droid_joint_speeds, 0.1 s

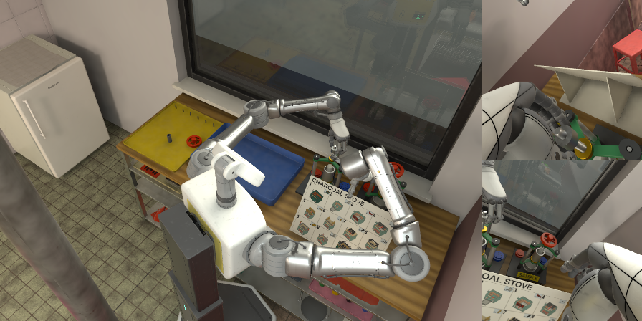R joints 82 66 -39 116 -103 102 -117, 533 -178 1255, 0 0 -100, 100 0 0, 104, tips 9 -10 133, 25 112 135, 6 113 135, -11 113 131. L joints 79 40 -55 66 113 -82 -58, 733 118 1091, 0 0 -100, 17 99 0, 33, tips 15 -26 134, 25 -76 136, 7 -76 135, -11 -44 68. Torso joints 772. Base. Camera -354 -675 2407, 39 55 -74, 82 -58 -1

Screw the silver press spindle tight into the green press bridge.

[0.02, -0.01, 0.00, -0.03, 0.01, 0.01, -0.02, 0.00, 0.000, 0.000, 0.000, 0.000, 0.000, 0.000, 0.000, 0.000, 0.000, 0.000, 0.000, 0.000, 0.02, 0.59, -0.59, 1.23, -0.98, 1.32, 2.67, 0.67, 0.000, 0.000, 0.000, 0.000, 0.000, 0.000, 0.000, 0.000, 0.000, 0.000, 0.000, 0.000, -0.015, 0.000, 0.000, 0.00]
